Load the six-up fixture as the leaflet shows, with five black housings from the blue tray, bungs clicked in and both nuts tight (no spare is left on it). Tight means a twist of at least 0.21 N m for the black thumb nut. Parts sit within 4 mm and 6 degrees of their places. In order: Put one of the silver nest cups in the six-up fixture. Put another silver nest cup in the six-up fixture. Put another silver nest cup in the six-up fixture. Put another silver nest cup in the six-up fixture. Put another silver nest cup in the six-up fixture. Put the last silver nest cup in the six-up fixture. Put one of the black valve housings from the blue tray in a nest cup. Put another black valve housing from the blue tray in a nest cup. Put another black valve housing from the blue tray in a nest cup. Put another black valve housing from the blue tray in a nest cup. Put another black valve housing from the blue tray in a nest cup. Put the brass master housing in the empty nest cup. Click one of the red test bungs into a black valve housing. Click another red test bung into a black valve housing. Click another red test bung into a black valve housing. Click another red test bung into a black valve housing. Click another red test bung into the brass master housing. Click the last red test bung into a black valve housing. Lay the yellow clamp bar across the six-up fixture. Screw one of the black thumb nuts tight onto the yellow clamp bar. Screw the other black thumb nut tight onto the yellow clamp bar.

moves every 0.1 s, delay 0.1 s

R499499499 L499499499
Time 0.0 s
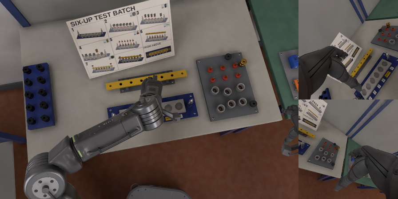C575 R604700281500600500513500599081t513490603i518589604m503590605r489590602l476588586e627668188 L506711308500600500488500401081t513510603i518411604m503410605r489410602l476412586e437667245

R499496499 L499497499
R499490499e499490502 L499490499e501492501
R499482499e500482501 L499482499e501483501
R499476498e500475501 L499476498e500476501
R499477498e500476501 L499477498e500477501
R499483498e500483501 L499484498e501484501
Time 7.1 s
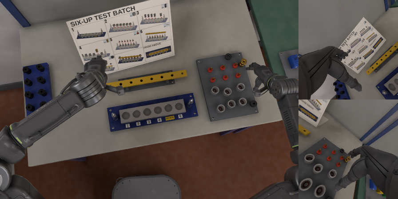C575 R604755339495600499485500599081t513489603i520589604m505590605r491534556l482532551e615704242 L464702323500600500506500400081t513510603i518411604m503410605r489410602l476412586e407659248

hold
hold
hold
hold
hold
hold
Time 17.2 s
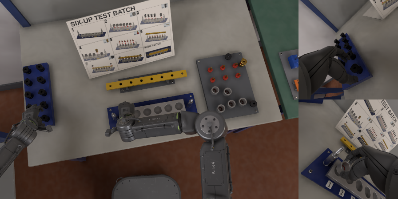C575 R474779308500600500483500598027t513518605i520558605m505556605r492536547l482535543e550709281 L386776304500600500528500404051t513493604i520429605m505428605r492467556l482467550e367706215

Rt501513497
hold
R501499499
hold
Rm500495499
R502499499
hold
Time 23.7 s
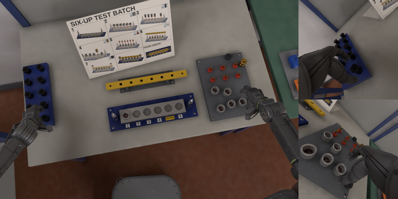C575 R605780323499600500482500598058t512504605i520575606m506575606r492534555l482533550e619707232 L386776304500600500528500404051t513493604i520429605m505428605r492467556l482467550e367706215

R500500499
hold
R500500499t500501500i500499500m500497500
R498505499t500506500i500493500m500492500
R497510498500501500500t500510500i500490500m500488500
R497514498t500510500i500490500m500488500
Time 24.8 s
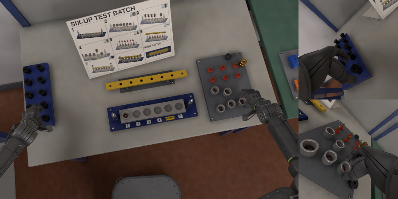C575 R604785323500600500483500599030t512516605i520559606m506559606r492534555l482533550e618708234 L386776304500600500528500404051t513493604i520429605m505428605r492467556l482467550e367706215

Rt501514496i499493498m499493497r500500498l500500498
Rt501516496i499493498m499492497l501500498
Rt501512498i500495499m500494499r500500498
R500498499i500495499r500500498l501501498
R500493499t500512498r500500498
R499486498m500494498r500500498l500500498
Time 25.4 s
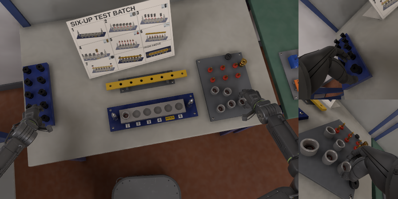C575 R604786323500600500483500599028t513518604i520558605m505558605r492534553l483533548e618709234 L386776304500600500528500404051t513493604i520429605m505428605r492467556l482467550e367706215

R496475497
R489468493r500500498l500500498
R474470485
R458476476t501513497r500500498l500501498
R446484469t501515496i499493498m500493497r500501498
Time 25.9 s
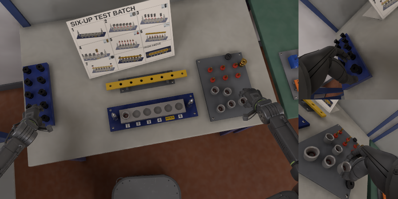C575 R600777320500600500483500599028t512518604i520558605m505558605r492534550l482533545e621707228 L386776304500600500528500404051t513493604i520429605m505428605r492467556l482467550e367706215

R440488466t501516496m500492497
R437492464500500500500t501517496i499492498m500491497l500501499
R435495464r499501499e501499502
R434496465e498497511
R432497468e494496519
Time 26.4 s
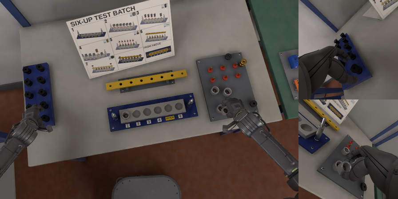C575 R579773309501600500484500599027t512518604i520557605m506558605r492535548l482535543e622707225 L386776304500600500528500404051t513493604i520429605m505428605r492467556l482467550e367706215

R431497472e489495531
R430498476e482495543
R429498482
R428499488
R427500495
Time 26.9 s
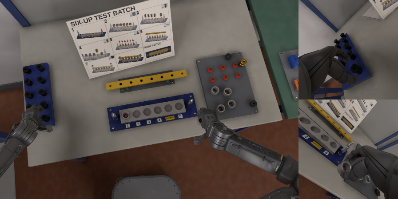C575 R552772298501600500484500599027t512518604i520557605m506558605r491536547l482535543e617705237 L386776304500600500528500404051t513493604i520429605m505428605r492467556l482467550e367706215

R426501501e449500567
R427501507e442500564
R427501512e437500559
R428502515e434502552
R429502517
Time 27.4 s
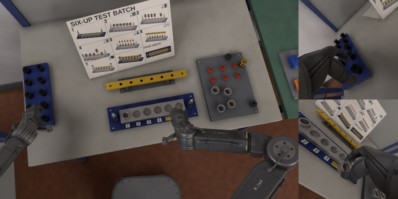C575 R523773300501600499484501599027t512518604i520557605m506558605r491536547l482535543e598705262 L386776304500600500528500404051t513493604i520429605m505428605r492467556l482467550e367706215

R430503518
R432504518
R438506517e440510523
R447508514e446508517
R463511510
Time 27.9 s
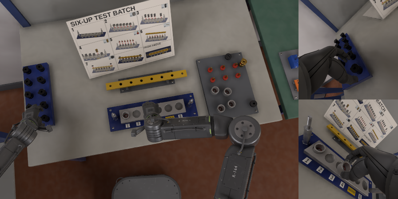C575 R496774307501600499483501599027t512518604i520557605m506558605r491536547l482535543e572708277 L386776304500600500528500404051t513493604i520429605m505428605r492467556l482467550e367706215

R478514506
R491511503
hold
Rt502511498i499495499m499494498r500501499
hold
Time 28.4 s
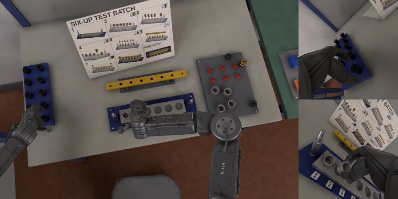C575 R486779310500600499483501599027t512518604i520557605m506558605r491536547l482535543e562711280 L386776304500600500528500404051t513493604i520429605m505428605r492467556l482467550e367706215

R501500500
Rm500494498
hold
R501501499
R502504498
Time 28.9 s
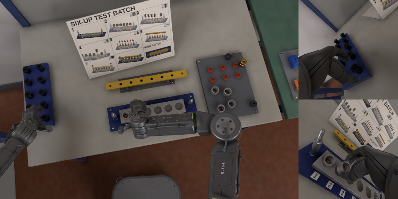C575 R486779310500600500483500599028t513518604i520558605m505558605r491536547l482535543e562711280 L386776304500600500528500404051t513493604i520429605m505428605r492467556l482467550e367706215

R501506498
R501507498t500512497
R501507499
R501506499
R501506499
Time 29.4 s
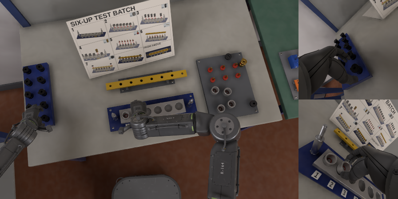C575 R486782310500600500483500599027t513518604i520558605m505558605r491536547l482535543e562712280 L386776304500600500528500404051t513493604i520429605m505428605r492467556l482467550e367706215

R501507499
R501507499
R501507499
R501505499
Rt500513497
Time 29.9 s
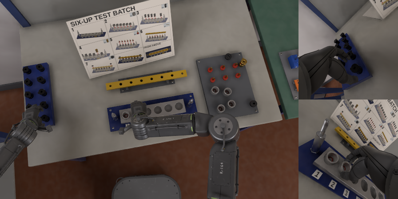C575 R486785310500600500483500599027t513518604i520558605m505558605r491536547l482535543e561715280 L386776304500600500528500404051t513493604i520429605m505428605r492467556l482467550e367706215

Rt500512498
hold
Rt500514497i499493498m500493498
Rt501516496m500492497
Rt501513497i499494498m500494498
Rt500504500i500498500m500498500
Rt500499500i500501500m500501500
Rt500499500i500502500m500502500
R501498500t500498500i500502500m500502500
R501491499t500498500i500503500m500503500
R503482499t500494500i500507500m500506500r500499501l500500501
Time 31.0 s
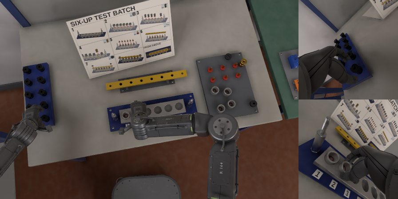C575 R486785310500600500483500599031t512516604i520559605m506560605r491536547l482535543e561715280 L386776304500600500528500404051t513493604i520429605m505428605r492467556l482467550e367706215

R511474494t500490500i500512500m500511500l501498502
R522471489t500490500i500513500m500512500r500498505l500498504e523478496
R539475481r500499503l500499503e534468491
R554482474r500499503l500500502e548469485
R565489470r500500504l500500501e559479477
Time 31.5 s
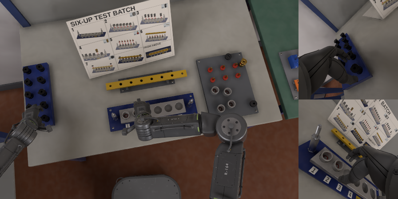C575 R491777308500600500483500599055t512505605i520573605m506573605r492534551l482533546e568708278 L386776304500600500528500404051t513493604i520429605m505428605r492467556l482467550e367706215

R570493468l500500501e564486470
R573495470r500500504l500500501 Le499501502
R574496473r500500502l501500501
R576498481l501500501
R577499489l500500501
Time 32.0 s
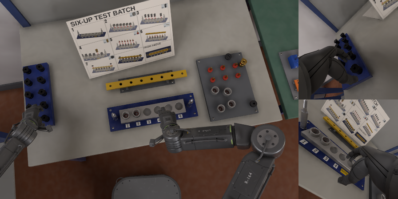C575 R517773297500600500483499599058t512504604i520575605m506574605r492534555l482533548e593702266 L386776304500600500528500404051t513493604i520429605m505428605r492467556l482467550e367706215

R578500500l500500501
R577501509l500500502
R575502519
R572502527
R570503533
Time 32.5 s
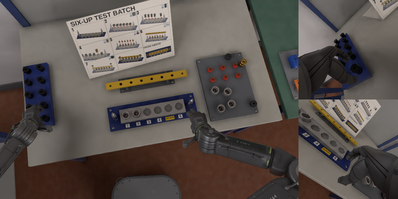C575 R547773297500600500483500599058t512504604i520575605m506574605r492534555l482533550e615704241 L386776304500600500528500404051t513493604i520429605m505428605r492467556l482467550e367706215

R568504536
R563506535
R556508532
R543512524
R528515515
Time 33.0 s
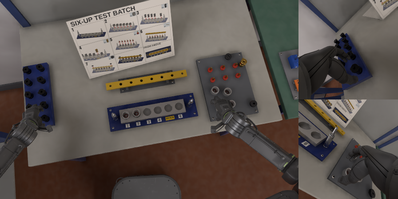C575 R573776311499600499483501599058t512504604i520575605m506574605r492534556l482533550e619705231 L386776304500600500528500404051t513493604i520429605m505428605r492467556l482467550e367706215

R515512508
hold
R502503500
hold
hold
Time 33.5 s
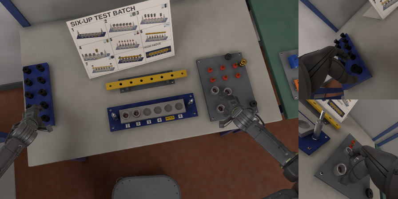C575 R580780315500600500483500599058t512504604i520575605m506574605r492534556l482533550e619706232 L386776304500600500528500404051t513493604i520429605m505428605r492467556l482467550e367706215

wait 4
R499499499
hold
hold
hold
R500505500t500503500i500496500m500497500
R499511500501499500500t500508500i500491500m500492500
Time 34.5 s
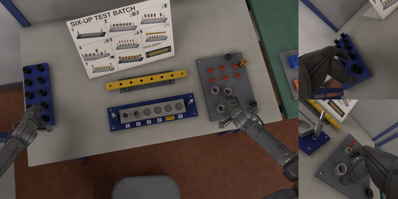C575 R580780315500600500483500599058t512504604i520575605m506574605r492534556l482533550e619706232 L386776304500600500528500404051t513493604i520429605m505428605r492467556l482467550e367706215

R499514500t500512500i500487500m500488500
R499514500t500512500i500488500m500488500
R500511500500500500500t500511500i500493500m500490500
R500508499t500503500i500495500m500495500
Rt500498500i500499500m500499500
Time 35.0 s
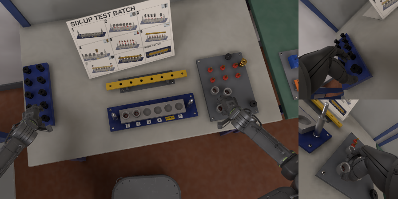C575 R579785315500600500483500598031t512517605i520560605m506561605r492534556l482533550e618707234 L386776304500600500528500404051t513493604i520429605m505428605r492467556l482467550e367706215

Rt501505499i499497500m500497499r500500499l500500499
Rt501513497i499495499m499495498r500500497l500500498
Rt502518496i499492498m499492497l501500498
Rt501516496l501500498
R500499499t501517496i499490498m500490497r500500498l501501498
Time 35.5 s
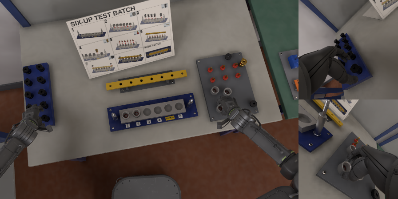C575 R579786315500600500483500598028t513518604i520558605m505559605r492534553l482533548e618708234 L386776304500600500528500404051t513493604i520429605m505428605r492467556l482467550e367706215

R500493499t500511498i499493499m500493499r500500498
R500485499r500500498l500500498
R496475496r500500498l500500498
R490468492r500500498
R476470482
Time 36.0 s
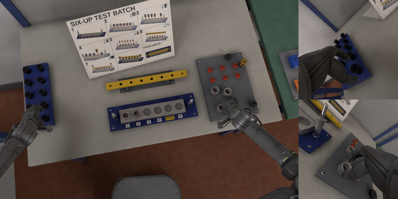C575 R579782315500600500483500598028t512518604i520557605m505558605r492534551l482534546e619707233 L386776304500600500528500404051t513493604i520429605m505428605r492467556l482467550e367706215

R461475473i500495499r500501498l500501498
R449483465t501514497i500494498m500493497
R442488462t501516496i499493498r500501498
R438493462t501517496i499492498m500492497l500501499
R436495465t501518496r500501499
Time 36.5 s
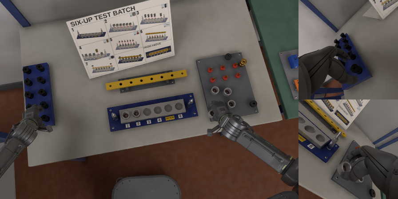C575 R565773305500600500483500599027t512518604i520557605m505558605r492535548l482535543e620706231 L386776304500600500528500404051t513493604i520429605m505428605r492467556l482467550e367706215

R433497472e479497543
R430498480m500491497e469496556
R428499492e459497564
R428500503t502517496e449499566
R430501514e441501563
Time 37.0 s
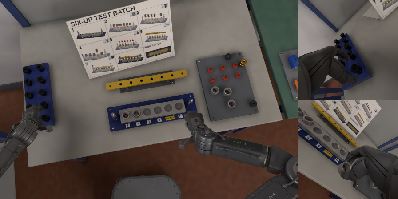C575 R538772296500600500483500599027t512518604i520557605m505558605r492536547l482535543e611706248 L386776304500600500528500404051t513493604i520429605m505428605r492467556l482467550e367706215

R432502522t502516496i499493498m500492497e440501556
R434503527t501515496e437503549
R436504530e438504542
R442506529
R451508526t502517496
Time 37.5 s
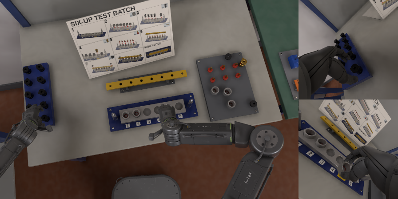C575 R512774304501600500483501599027t512518604i520557605m506558605r492536547l482535543e587706270 L386776304500600500528500404051t513493604i520429605m505428605r492467556l482467550e367706215

R466512518t502518496i499492498
R480514511
R491511505
Rm499491497
Rt501512497i499495498m499494498
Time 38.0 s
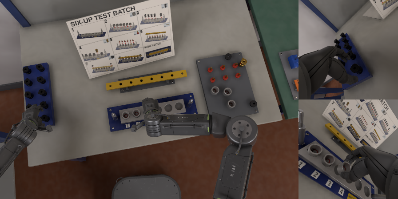C575 R498778312500600500483500598027t512518604i520557605m506558605r492536547l482535543e574710277 L386776304500600500528500404051t513493604i520429605m505428605r492467556l482467550e367706215

R501501500
Rm500494498
Ri499495499
hold
hold
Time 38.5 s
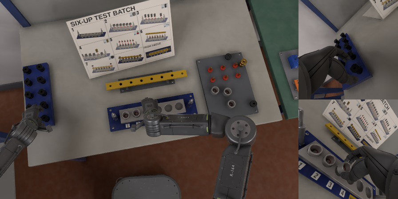C575 R497779312500600500483500598027t512518604i520557605m505558605r492536547l482535543e573711277 L386776304500600500528500404051t513493604i520429605m505428605r492467556l482467550e367706215

R502499499
R503499499
hold
hold
hold
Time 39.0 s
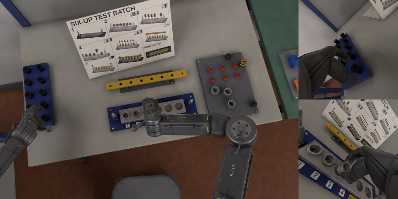C575 R498779312500600500483500598027t512518604i520557605m505558605r492536547l482535543e574711277 L386776304500600500528500404051t513493604i520429605m505428605r492467556l482467550e367706215

hold
R500502498501500499500
R499504498
R499507498
R500507498
R501507499
R501507499
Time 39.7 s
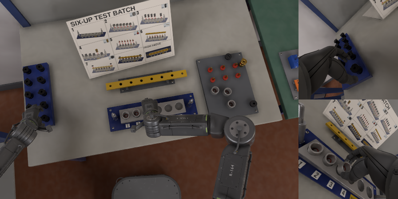C575 R497781312501600501483499598027t512518604i520557605m505558605r492536547l482535543e573712277 L386776304500600500528500404051t513493604i520429605m505428605r492467556l482467550e367706215

R501507499
R501507499
R501507499
R501507499e496501501
Re496501501
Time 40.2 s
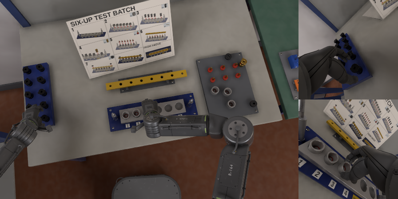C575 R498784312501600501483499598027t512518604i520557605m505558605r492536547l482535543e572714277 L386776304500600500528500404051t513493604i520429605m505428605r492467556l482467550e367706215

R501502499
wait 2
Rt501506499i500497499m500497499
Rt500499500i500499500m500499500
Ri500501500m500501500
R501498499t500499500i500502500m500502500
R501491499t500498500i500503500m500503500
R502482500t500497500i500503500m500503500
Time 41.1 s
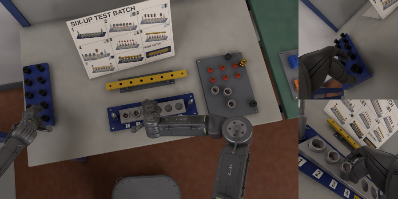C575 R498785312501600501483499598031t512516604i520559605m505560605r492536547l482535543e572714277 L386776304500600500528500404051t513493604i520429605m505428605r492467556l482467550e367706215

R508474507t500492500i500509500m500509500r500500502l500498502
R516471516t501489500i500514500m500513500r500499503l500499502
R529475531r500498506l500498505e520483493
R540482544l500499503e522485492
R548488552r500500503e524490490
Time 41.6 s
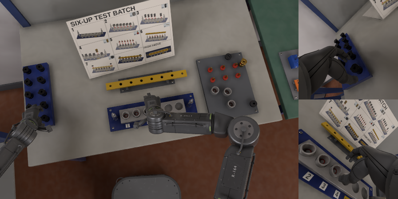C575 R501777316501600501483499598054t512506604i520572605m505572605r492535550l482534545e576709276 L386776304500600500528500404051t513493604i520429605m505428605r492467556l482467550e367706215

R553491555r500500503l501500503e520493490
R557494551e520496490
R562495545e523497487
R569497535501501501500l500500501e527498484
R574498525e530498481
